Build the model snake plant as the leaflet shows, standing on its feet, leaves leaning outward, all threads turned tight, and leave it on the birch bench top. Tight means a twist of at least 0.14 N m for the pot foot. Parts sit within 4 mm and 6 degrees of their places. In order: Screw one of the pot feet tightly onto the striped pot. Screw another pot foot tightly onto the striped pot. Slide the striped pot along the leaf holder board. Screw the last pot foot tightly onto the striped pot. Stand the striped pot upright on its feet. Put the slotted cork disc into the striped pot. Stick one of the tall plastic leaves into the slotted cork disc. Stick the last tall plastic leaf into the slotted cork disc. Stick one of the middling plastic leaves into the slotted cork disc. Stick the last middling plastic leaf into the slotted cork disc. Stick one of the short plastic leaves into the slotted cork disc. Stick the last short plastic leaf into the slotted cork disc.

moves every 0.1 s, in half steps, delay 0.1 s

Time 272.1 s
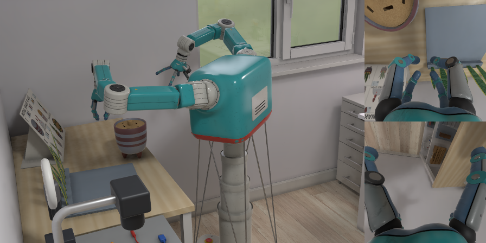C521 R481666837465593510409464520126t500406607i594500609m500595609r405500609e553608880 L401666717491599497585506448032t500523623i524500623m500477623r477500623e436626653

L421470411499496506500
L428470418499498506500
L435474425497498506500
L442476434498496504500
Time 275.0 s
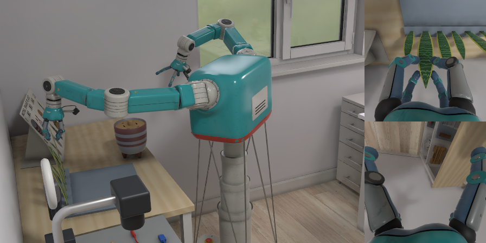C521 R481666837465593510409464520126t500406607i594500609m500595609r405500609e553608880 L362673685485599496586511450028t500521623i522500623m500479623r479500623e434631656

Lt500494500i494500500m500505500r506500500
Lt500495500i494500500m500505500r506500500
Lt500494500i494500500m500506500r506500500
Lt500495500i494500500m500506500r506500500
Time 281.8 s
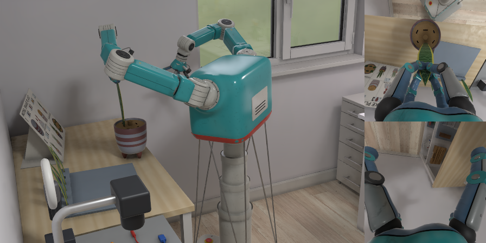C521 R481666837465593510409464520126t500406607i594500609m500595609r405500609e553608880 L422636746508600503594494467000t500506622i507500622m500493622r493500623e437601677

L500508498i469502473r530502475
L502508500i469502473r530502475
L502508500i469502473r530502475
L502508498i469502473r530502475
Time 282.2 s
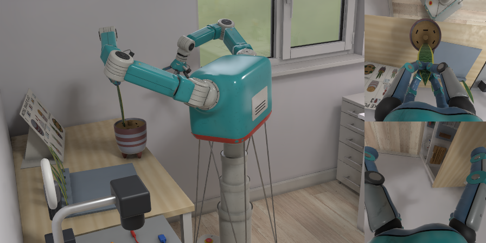C521 R481666837465593510409464520126t500406607i594500609m500595609r405500609e553608880 L422638746508600503594494467000t500506622i507500622m500493622r493500623e436602676

L502508498i469502473r530502475
L502508498i469502473r530502475
L502508498i469502473r530502475
L502508500i469502473r530502475
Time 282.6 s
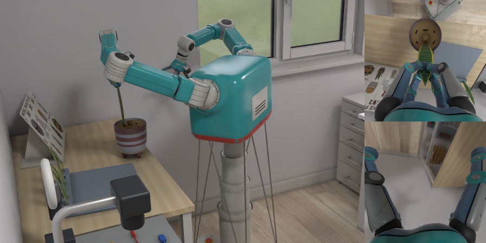C521 R481666837465593510409464520126t500406607i594500609m500595609r405500609e553608880 L422641746508600503594494467000t500506622i507500622m500493622r493500623e436603675

L502508500i469502473r530502475
L502508500i469502473r530502475
L502508498i469502473r530502475
L500510498i469502473r530502475e501500496
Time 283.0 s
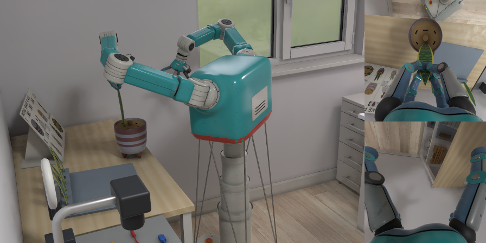C521 R481666837465593510409464520126t500406607i594500609m500595609r405500609e553608880 L422643746508600504594494467000t500506622i507500622m500493622r493500623e436603675

L502496500i469502473r530502475
L502496500i469502473r530502475
Li469502473r530503475
Li469502473r530503475
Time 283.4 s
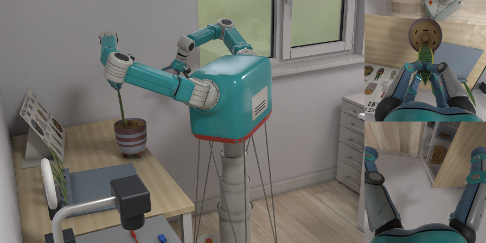C521 R481666837465593510409464520126t500406607i594500609m500595609r405500609e553608880 L422643746508600503594494467000t500506622i506500622m500493622r493500623e436603675

Li469502473r530503475
Li469502473r530503475
Lt500485490i478502484m500521485r521502485
Lt500496498i494501497m500505497r506501497
Lt500501500i501500500m500499500r499500500
L500498498t500502500i502500500m500498500r498500500
Lt500503499i503500499m500497499r497500499
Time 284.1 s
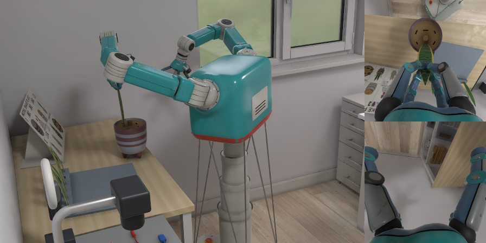C521 R481666837465593510409464520126t500406607i594500609m500595609r405500609e553608880 L422642746508600503594494467004t500508623i509500623m500491623r491500623e436603675

Lt500505499i505500499m500495499r495500499
Lt500515500i515500500m500485500r485500500
Lt500514501m500487501
Lt500509501i510500501m500491501r491500501
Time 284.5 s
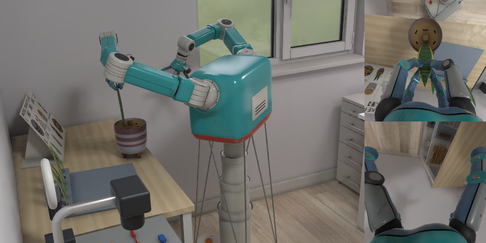C521 R481666837465593510409464520126t500406607i594500609m500595609r405500609e553608880 L422643746508600503594494467027t500521623i519500623m500480622r480500623e436603675

hold
Li501500500
hold
L502488498
L500464498
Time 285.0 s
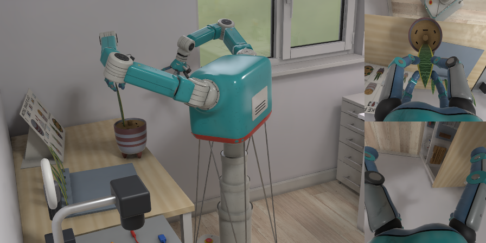C521 R481666837465593510409464520126t500406607i594500609m500595609r405500609e553608880 L422642746508600503594494467034t500524623i523500623m500477623r477500623e436603675

L499440496
L495422491
L489422474500500502500
L478454435499502504500
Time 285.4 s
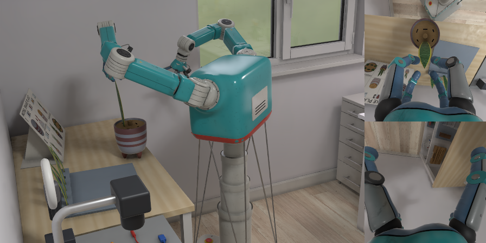C521 R481666837465593510409464520126t500406607i594500609m500595609r405500609e553608880 L420627744507600504594494467034t500524623i523500623m500477623r477500623e438598677

L466490401497506506500
L460510386497506508500
L462516388497506508500
L464522390497506508500
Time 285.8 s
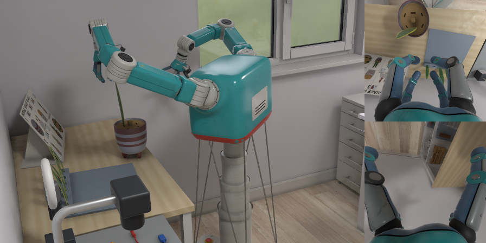C521 R481666837465593510409464520126t500406607i594500609m500595609r405500609e553608880 L412628721502600502593499463034t500524623i523500623m500477623r477500623e441601660

L464526390497504508500
L464528388497504508500e535518428
L464530390497506508500e539516434
L463532392497506508500e536518442
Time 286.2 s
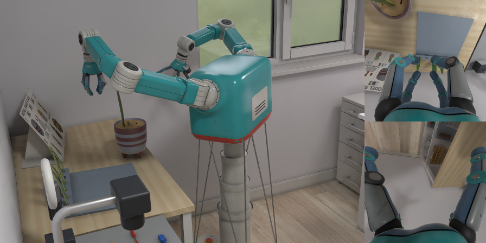C521 R481666837465593510409464520126t500406607i594500609m500595609r405500609e553608880 L403635697497600501591503460034t500524623i523500623m500477623r477500623e448606644

L463534392495506507500
L463534392495506507500
L465534395497504508500
L467536399497504508500
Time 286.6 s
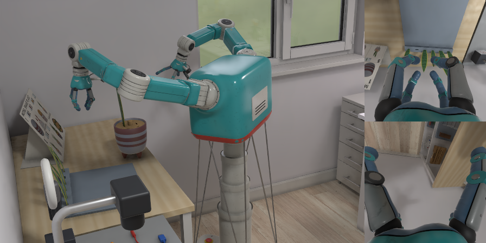C521 R481666837465593510409464520126t500406607i594500609m500595609r405500609e553608880 L395643673492600498589507456034t500524623i523500623m500477623r477500623e456610633

L468538405497504508500
L471538414497504506500
L474536422497504506500
L477532430497504506500
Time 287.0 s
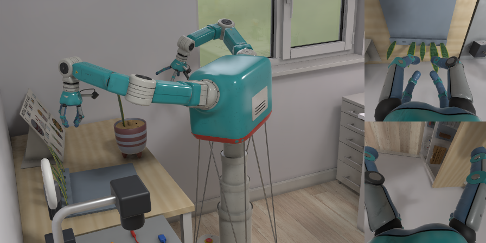C521 R481666837465593510409464520126t500406607i594500609m500595609r405500609e553608880 L388652654487599497588510453034t500524623i523500623m500477623r477500623e461612628

L477530441
L473526456498502502500
L469524472498502502500
L470520482
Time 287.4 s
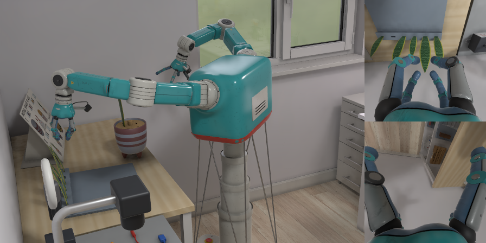C521 R481666837465593510409464520126t500406607i594500609m500595609r405500609e553608880 L382658644485599496586511451034t500524623i523500623m500477623r477500623e460614629

L477514491
L488506496
hold
hold
